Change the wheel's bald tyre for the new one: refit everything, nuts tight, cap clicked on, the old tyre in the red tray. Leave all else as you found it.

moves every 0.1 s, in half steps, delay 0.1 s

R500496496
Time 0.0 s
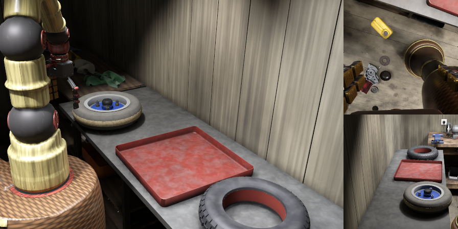C525 R397645589500600500578500438132e405507510

B502502500
B509507500
B518513500
B526519500
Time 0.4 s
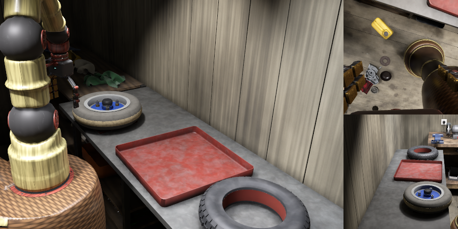C525 R397645592500600500578500438132e405507515

B532524500
B536527499
B538529499
R501496494 B538529500
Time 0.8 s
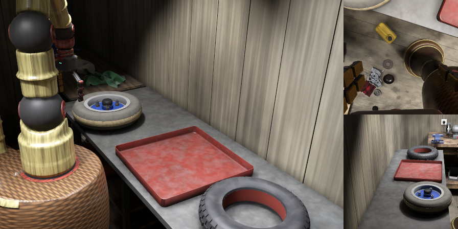C525 R398646613500600500578500438132e405507534

B536527500
B532524500
B526519499
B518513499
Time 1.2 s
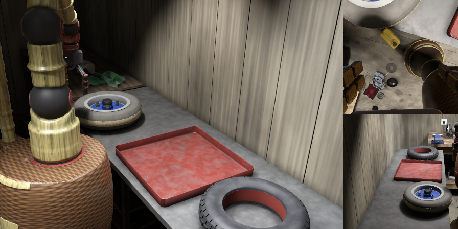C525 R398646630500600500578500438132e406507550

B510507500
hold
hold
hold
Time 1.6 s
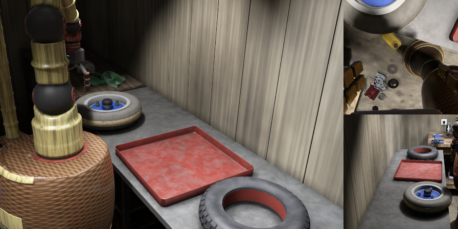C525 R398645632500600500578500438132e406506553

hold
R501498505500500500460
R508496514500498500460
R516494528500494500460
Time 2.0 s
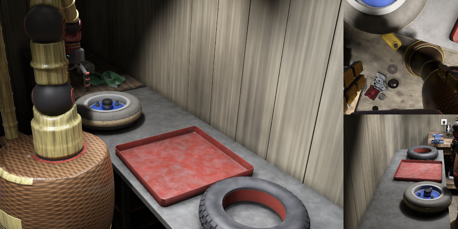C525 R399645634500600500579500438132e406507554

R527492549500490500500
R534490567500486500500
R541490583502482501460
R544490590503478499460
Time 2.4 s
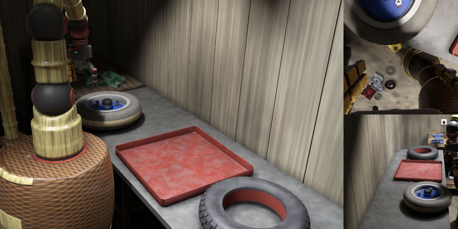C525 R406644648499600499585500447117e408510565

R546490591501476498460
R546490591501476498464
R544490592503476499500
R544492590503478499500
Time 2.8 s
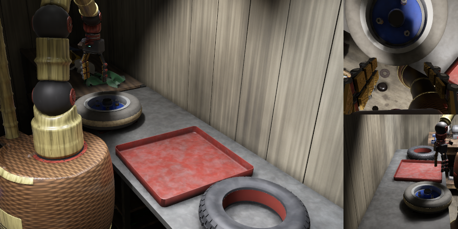C525 R416643669500600499593500463080e412517580

R540494580503482499500
R536494568503486499500
R524494550503492499500
R515494530
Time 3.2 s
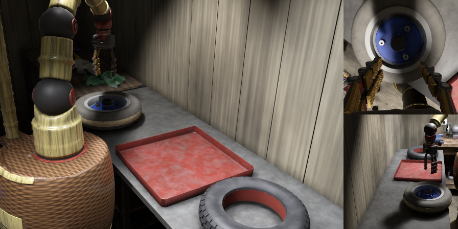C525 R423643685500600499596500473072e415524591

R507496511
hold
hold
hold
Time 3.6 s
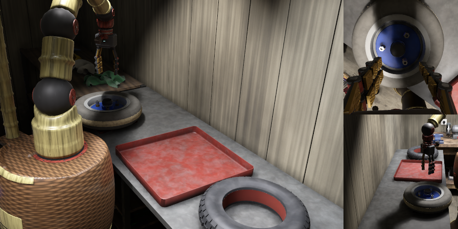C525 R424642687500600500596500473072e415525592

hold
hold
R501494494
hold
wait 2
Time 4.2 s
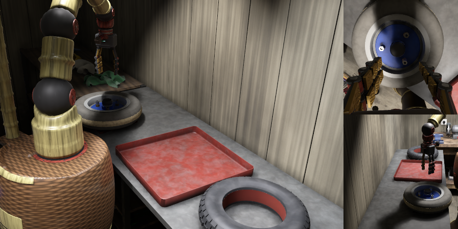C525 R424642687500600500596500473072e416524592

hold
R499500497
R500510496e500522512
R500526496e500538512
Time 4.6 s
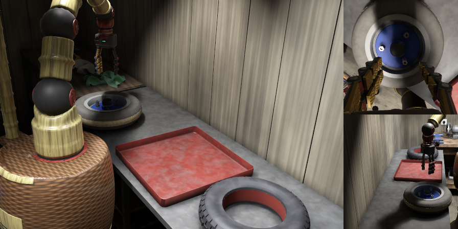C525 R424643687500600500596500473072e415525592

R500542496e501550514
R499544497e501550514
R500540496e500548512
R500534496e501546510
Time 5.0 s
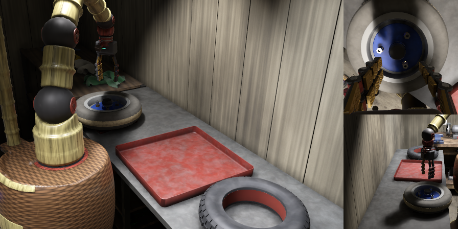C525 R424653687500600500596500473072e416534593

R500532496e501546510
R499532497e500546512
R501534498e500546512
R501532498e500546512
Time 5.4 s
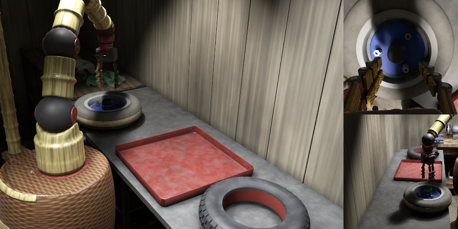C525 R424661687500600500596500473072e416543593

R500530496e501544510
R500520496e501540505
hold
hold
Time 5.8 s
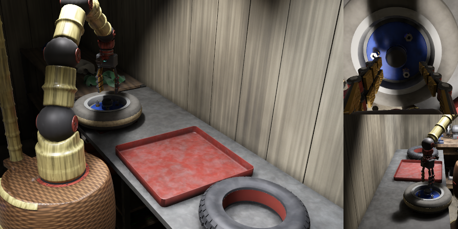C525 R424667686500600500596500473072e415549592

hold
hold
hold
R490502501
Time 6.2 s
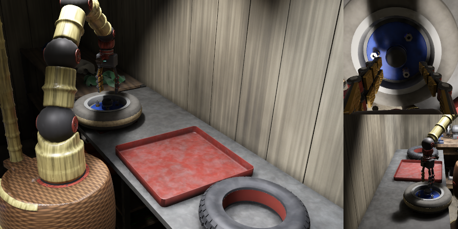C525 R424666687500600500596500473072e416549592

R482508503500498500500
R485520502500490500500
R494528499500476500500
R499528497500444500500
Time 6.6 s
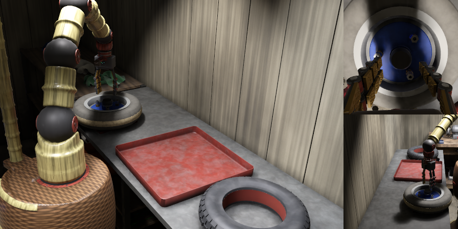C525 R422671688500600499598500482072e414551595

R501522498502420501500
R501526498502430501500
R500532496500452500500
R500532496500476500500
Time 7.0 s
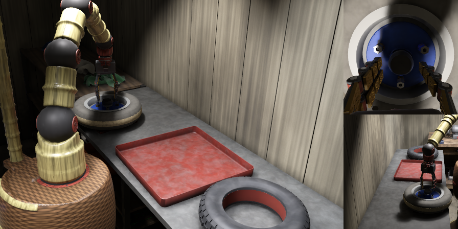C525 R422678688500600499595500530072e415553597

R499526497500492500460
R499512497501500498460
R500500496503502499460
R500494496
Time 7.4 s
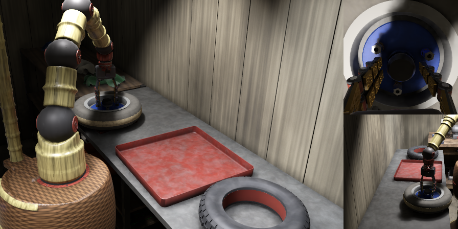C525 R422682688500600500594500533072e415555598

R502494497500500500500
R501496498500500500460
R500498500500500500460
R499496497500500500460
